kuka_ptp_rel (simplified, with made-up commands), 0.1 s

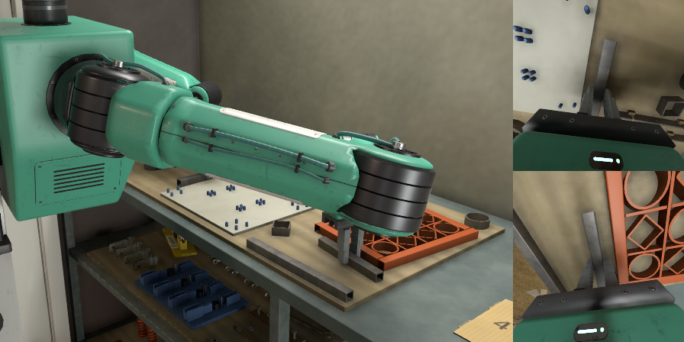R joints 76 56 -92 112 -102 80 -33, 517 -276 889, -1 1 -100, 100 0 -1, 19. L joints 86 59 -106 116 -101 74 -111, 499 292 890, 1 1 -100, -17 99 1, 19. Torso joints 664. Base. Camera -190 -1064 1422, 50 80 -33, 85 -53 1

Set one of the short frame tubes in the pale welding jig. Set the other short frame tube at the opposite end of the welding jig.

R: PTP_REL {A1 0.12, A2 0.07, A3 0.08, A4 0.07, A5 0.13, A6 0.14, A7 -0.03}
R: GRIP(0.0)
L: PTP_REL {A1 0.13, A2 0.09, A3 0.07, A4 0.13, A5 0.11, A6 0.14, A7 0.00}
L: GRIP(0.2)
